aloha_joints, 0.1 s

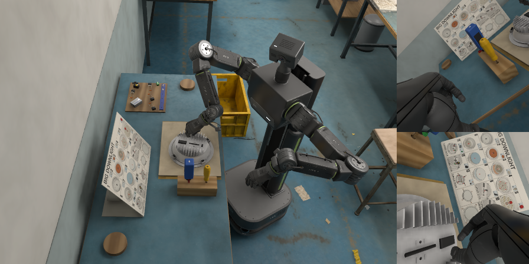R joints 123 18 -134 123 64 -71 103, 470 -115 123, -1 -34 -94, 100 -3 0, 4, tips 13 27 103, 14 50 104, 5 37 62, -9 34 55, -18 33 49. L joints 132 93 -118 127 90 -66 11, 420 327 221, 0 0 -100, -91 42 0, 25, tips 13 -13 105, 13 -65 105, 5 -36 63, -8 -34 55, -18 -33 50. Torso joints 690. Base. Camera 1087 868 1410, -38 -56 -74, -86 51 5
[2.308, 1.624, -2.066, 2.216, 1.569, -1.151, 0.196, 0.31, 0.013, -0.013, 0.105, 0.013, -0.065, 0.105, 0.005, -0.036, 0.063, -0.008, -0.034, 0.055, -0.018, -0.033, 0.050, 2.151, 0.315, -2.343, 2.145, 1.122, -1.244, 1.797, 0.05, 0.013, 0.027, 0.103, 0.014, 0.050, 0.104, 0.005, 0.037, 0.062, -0.009, 0.034, 0.055, -0.018, 0.033, 0.049, 0.690, 0.000, 0.000, 0.000]

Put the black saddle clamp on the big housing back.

[2.309, 1.624, -2.066, 2.216, 1.569, -1.153, 0.195, 0.32, 0.013, -0.013, 0.105, 0.013, -0.065, 0.105, 0.005, -0.036, 0.062, -0.009, -0.034, 0.055, -0.017, -0.033, 0.050, 2.193, 0.512, -2.461, 2.188, 1.031, -1.173, 1.756, 0.14, 0.013, 0.021, 0.105, 0.013, 0.057, 0.106, 0.005, 0.037, 0.062, -0.008, 0.034, 0.055, -0.018, 0.033, 0.050, 0.690, 0.000, 0.000, 0.000]
